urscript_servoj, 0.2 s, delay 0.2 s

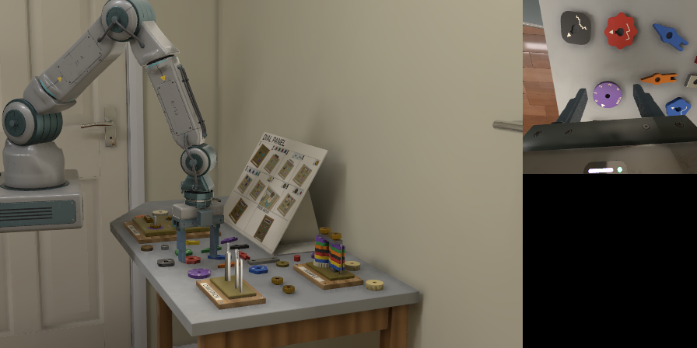R joints 42 44 6 115 -11 22 -132, 422 -270 44, -1 1 -100, 97 26 -1, 70. Torso joints 563. Base. Camera 123 -1797 513, 28 94 -18, 96 -28 1
servoj([0.7268, 0.7734, 0.1054, 2.0014, -0.1915, 0.3875, -2.3036])
rq_move(93)
set_torso([0.563])
set_base([0.000, 0.000, 0.0000])

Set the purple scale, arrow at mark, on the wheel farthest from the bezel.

servoj([0.7698, 0.7954, 0.1152, 1.9609, -0.2222, 0.4043, -2.3584])
set_base([0.000, 0.000, 0.0002])
